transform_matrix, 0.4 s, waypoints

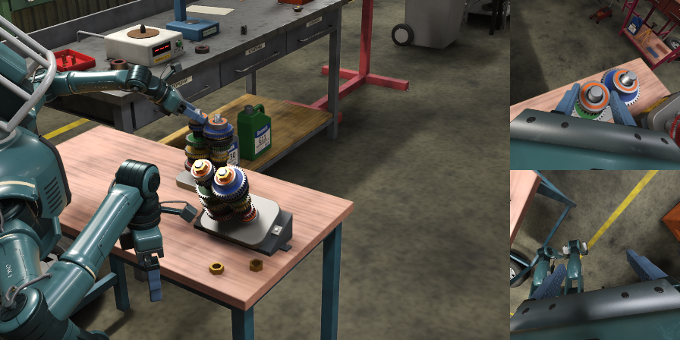R 275 -349 224, 0 0 -100, 0 -100 0, 110. L 558 379 220, 77 0 -64, -1 -100 0, 54. Base. Camera 150 -1395 985, 27 84 -46, 95 -32 -2
right matrix: 1.000 0.000 -0.002 0.275 0.000 -1.000 0.002 -0.349 -0.002 -0.002 -1.000 0.224; gripper: 0.110
left matrix: 0.642 -0.006 0.767 0.558 -0.005 -1.000 -0.003 0.379 0.767 -0.002 -0.642 0.220; gripper: 0.054
base: 0.000 0.000 0.000

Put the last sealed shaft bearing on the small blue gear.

right matrix: 1.000 0.000 -0.001 0.279 0.000 -1.000 0.000 -0.348 -0.001 0.000 -1.000 0.224
left matrix: 0.696 -0.027 0.717 0.560 -0.016 -1.000 -0.023 0.376 0.718 0.005 -0.696 0.219; gripper: 0.069
